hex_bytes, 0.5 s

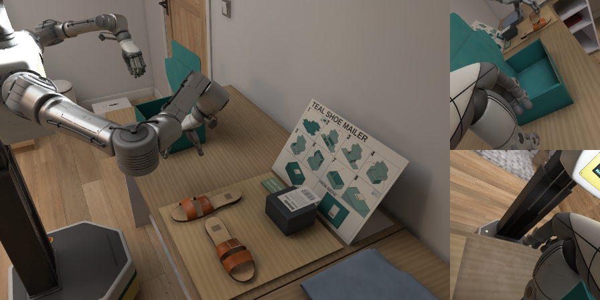R -146 708 989, -2 100 2, -100 -2 -1, 104, tips 9 -10 133, 25 107 136, 7 113 135, -11 113 131. L -417 661 1556, 6 100 -7, -66 9 75, 35, tips 14 -25 134, 25 -76 135, 6 -77 135, -11 -77 131. Base. Camera 857, 0 57 82, 100 0 0

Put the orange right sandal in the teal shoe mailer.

BE379D7C382A8323D0000800800800800800800800800800800800800800800800800800800A98800800800800800800800800800800800800800800800
